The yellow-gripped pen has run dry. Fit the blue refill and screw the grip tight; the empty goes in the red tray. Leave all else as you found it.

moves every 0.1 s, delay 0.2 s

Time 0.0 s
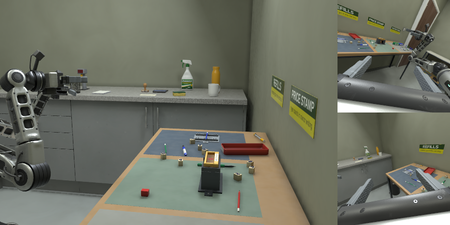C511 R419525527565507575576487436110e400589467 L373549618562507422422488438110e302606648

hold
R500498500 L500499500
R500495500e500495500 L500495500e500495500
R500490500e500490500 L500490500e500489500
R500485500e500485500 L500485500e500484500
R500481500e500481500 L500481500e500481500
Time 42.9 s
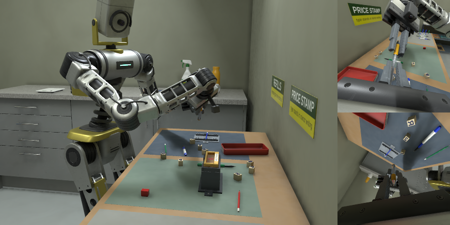C511 R532556557501562579412538472021e467549495 L532561564521527406403520485013e481579667

R500500500500506508500
R499500500499480475500
R500500500499468459500
R500500499499465456500
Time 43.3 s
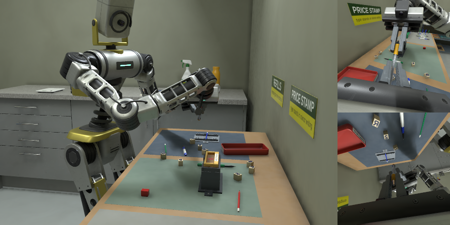C511 R532556557501562579401510493011e468549495 L532561564521527406403520485013e481579667

R500499499498465455500
R500499499498465455500
R500500499499465456500
R500500499499465456500e500504504
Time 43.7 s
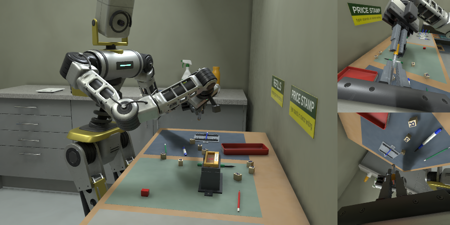C511 R532556557501562579442564450011e468549495 L532561564521527406403520485013e481579667

R500500499498466456500
R499499499498466456500
R499499499498465456500
R500499499498465456500
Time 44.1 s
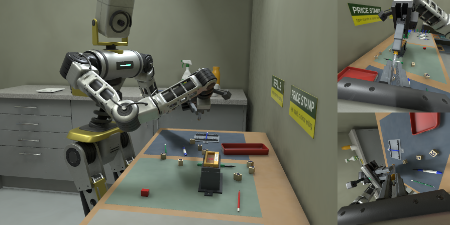C511 R532556557501562579521577440011e468551496 L532561564521527406403520485013e481579667

R500499499498465456500
R500499499498465456500
R500499499498465456500
R500499499499465456500
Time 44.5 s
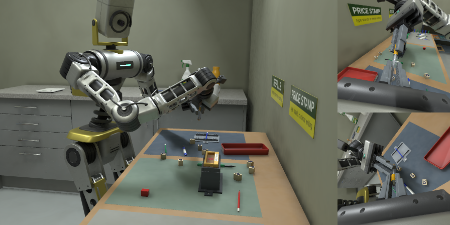C511 R532556557501562579586539468011e468551497 L532561564521526406403520485013e481579667

R500499499499465456500e500503504
R500499499498465456500
R500499499498465456500
R499499498498465456500
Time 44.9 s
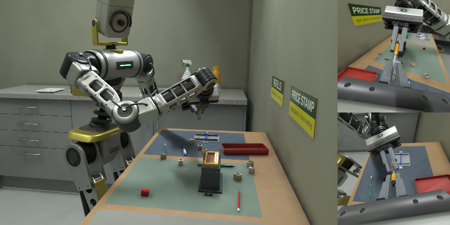C511 R532556557501562579595476518011e468552498 L532561564521526406403521485013e481579667

R499499498499465456500
R500500500499465456500
R500500500498465456500
R500500500498468459500
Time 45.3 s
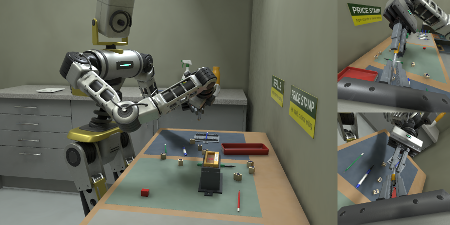C511 R532556556501562579542428556011e468552498 L532561564521527406403521485013e481579667

R500500500499480474500
R500500500500492490500
hold
hold
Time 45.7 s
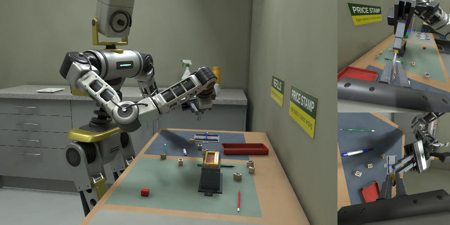C511 R532556556501562579482423561011e468551498 L532561564521527406403521485013e481579667

R500500500501513516500e500502502 L500501502
R500500500501525532500 L500503504
R500500500501530539500 L500506507
R500500500501530539500 L501509511
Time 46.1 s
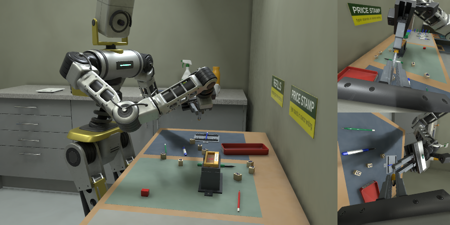C511 R532556556501561579502421561011e468552498 L532562565521527406403520484013e481578668

R500500500501531539500 L501511514
R500500500501531539500 L500511515
R500500500502530538500 L500511514
R500500500502530538500e500502501 L501510512
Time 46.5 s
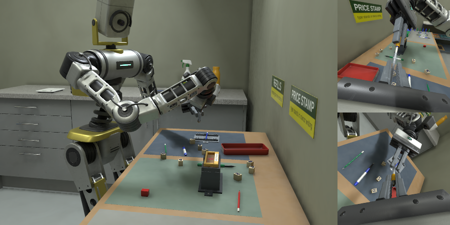C511 R532556556501562578569443545011e468551497 L533566570521527406403520485013e476576674

R500500500501531539500 L501507508
R500500500501531539500 L500504505
R500500500501530539500
R500500500502530539500
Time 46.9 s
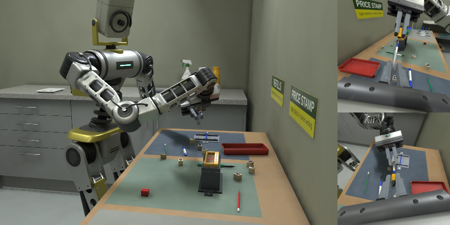C511 R532556557501562579600493505011e468551497 L533569574521527406403520485013e474574677

R500500500501531538500
R499500499501529536500 L500500500
R497502496499518523500
R494506492496506508500
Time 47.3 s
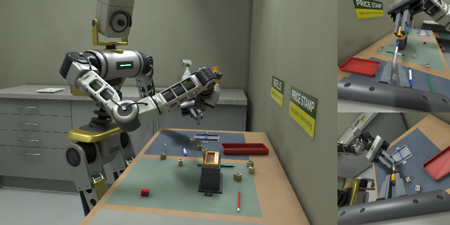C511 R532556556501562579580546462011e468550496 L533569575521527406403521485013e474574677

R488512485492501501500e491503492
R483518478489500500500
R479523471486500501500
R476525468483500501500
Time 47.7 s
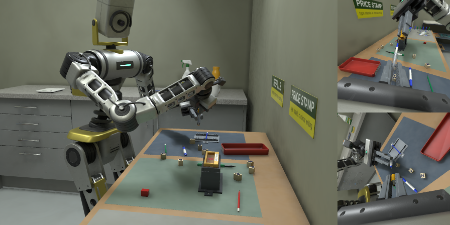C511 R528560550501570571569551448011e464551492 L533569575521527406403521485013e473574677

R474526466482500501500 L502500500501501499500
R474526466482499501500 L504500500502502497500
R474526466483499501500 L507501499504505494500
R475525466483500501500 L510502499506507492500
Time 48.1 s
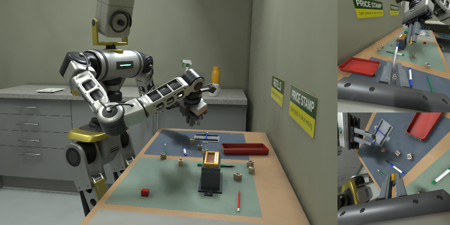C511 R519570537501584554568539438011e454551483 L533569575520528406403522486013e475573677

R475525465483500501500 L512502499507509490500
R475525465482500501500e475501488 L514502499508511489500
R474524465482500501500 L515501499508511488500
R475524466483500501500 L515501500507511488500
